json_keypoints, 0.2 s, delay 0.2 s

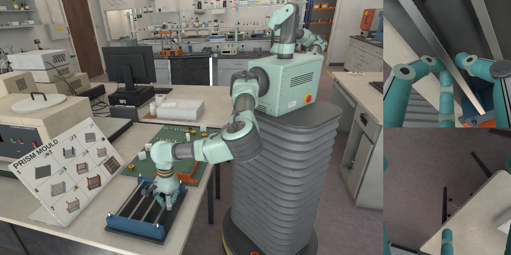R 284 -300 373, 0 0 -100, 72 70 0, 142, tips 0 -82 147, 71 41 147, -71 41 147. L 15 615 47, 3 4 -100, 77 63 5, 10, tips 0 20 147, 8 -5 146, -7 -5 146. Base. Camera -598 861 692, 76 -47 -44, -55 -84 -6
{"right": {"points": [284.5, -299.7, 492.5, 226.3, -356.2, 372.6, 342.4, -243.1, 372.4], "thumb": [0.0, -81.8, 146.7], "index": [70.7, 40.8, 146.7], "middle": [-70.7, 40.8, 146.7]}, "left": {"points": [11.2, 609.6, 166.7, 26.1, 623.9, 47.5, 3.2, 605.3, 46.1], "thumb": [0.0, 19.9, 146.9], "index": [7.8, -5.2, 145.7], "middle": [-7.4, -5.2, 146.2]}, "base": [0.0, 0.0, 0.000]}

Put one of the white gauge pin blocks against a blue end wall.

{"right": {"points": [284.2, -299.5, 492.7, 226.0, -356.1, 372.8, 342.1, -243.0, 372.6]}, "left": {"points": [43.2, 585.9, 201.8, 64.6, 606.1, 82.9, 27.8, 574.0, 80.9], "thumb": [0.0, 23.5, 146.1], "index": [17.8, -11.2, 145.7], "middle": [-18.4, -11.2, 146.2]}}
